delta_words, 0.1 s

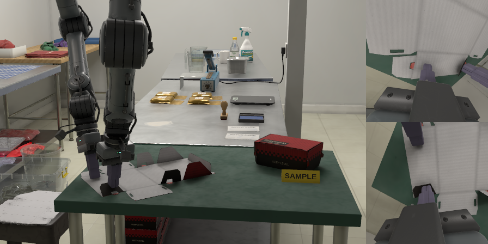R -202 521 1400, -13 97 20, 83 0 55, 0. L -272 536 1504, 18 93 -31, 46 -36 -81, 0. Base. Camera 551, 0 24 97, 100 1 0

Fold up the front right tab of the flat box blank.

R left 25 up 11 away 17 tipaway 0 open 5 L down 4 tipaway 0
